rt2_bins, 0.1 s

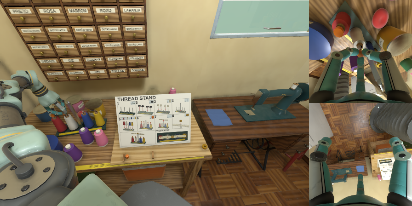R 337 -337 1405, 0 0 -100, 0 100 0, 142, tips 0 -82 147, 71 41 147, -71 41 147. L 237 804 1008, 19 -10 -98, 80 59 9, 11, tips 0 13 145, 11 -6 145, -13 -7 145. Base. Camera 94 50 1537, 63 43 -65, 57 -82 0

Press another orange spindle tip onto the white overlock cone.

0 128 128 128 128 128 128 0 128 128 128 128 128 128 128 128 128 128 128 128 128 128 128 255 128 128 128 128 128 128 127 127 128 128 128 128
